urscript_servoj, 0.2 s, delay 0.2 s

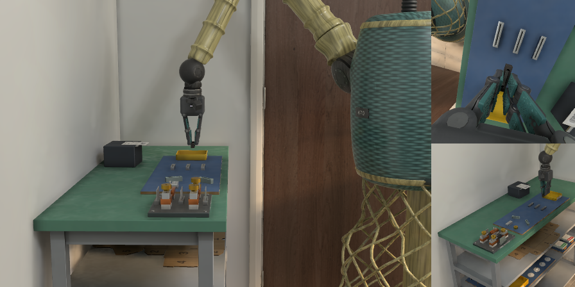R joints 156 29 -15 123 -41 -31 123, 552 -469 96, -1 -2 -100, 92 -40 -1, 12. Torso joints 635. Camera 1219 1398 394, -37 -92 -16, -93 37 0
servoj([2.7150, 0.5028, -0.2604, 2.1468, -0.7163, -0.5443, 2.1551])
rq_move(229)
set_torso([0.635])

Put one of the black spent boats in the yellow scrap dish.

servoj([2.8208, 0.6291, -0.4322, 2.1191, -0.7790, -0.5755, 2.0168])
rq_move(237)
